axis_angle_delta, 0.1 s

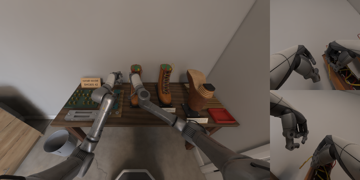R 741 36 197, 84 29 -46, 43 16 89, 0, tips 19 44 123, 19 57 124, 7 49 68, -11 47 60. L 720 103 205, 72 -47 -52, -59 0 -81, 6, tips 17 -35 122, 18 -67 124, 6 -47 79, -11 -44 71. Base. Head 0 42. Camera 139 0 611, 74 0 -67, 0 -100 0

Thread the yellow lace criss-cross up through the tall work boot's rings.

right position: -0.6 -0.1 0.1; rotation: -0.78 0.54 -0.31 5.6; thumb: 0.1 0.8 -0.3; index: 0.1 -0.8 -0.4; middle: 0.0 0.0 0.0; ring: 0.0 -0.1 0.0
left position: -0.9 1.0 0.3; rotation: 0.88 -0.40 -0.27 3.8; gripper: 0.5; thumb: 0.0 0.0 0.0; index: 0.0 0.0 0.0; middle: 0.0 0.0 0.1; ring: 0.0 0.0 0.1
base: 0.0 0.0 0.0
